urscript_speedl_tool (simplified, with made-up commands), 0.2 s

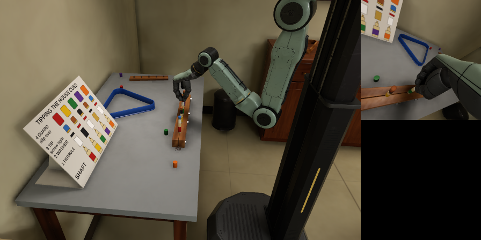R 13 626 1137, 0 100 -1, -77 0 64, 0, tips 20 43 148, 29 57 146, 8 66 150, -13 50 70. Base. Camera 767, 0 55 83, 100 -1 0

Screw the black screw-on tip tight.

speedl(in_tool([-0.007, 0.006, -0.002, -0.01, 0.00, 1.39]), a=5)
rq_move(255)
set_thumb([0.000, 0.000, 0.000])
set_index([0.000, 0.000, 0.000])
set_middle([0.001, -0.006, 0.000])
set_ring([0.000, 0.002, -0.005])
set_base([0.000, 0.000, 0.00])
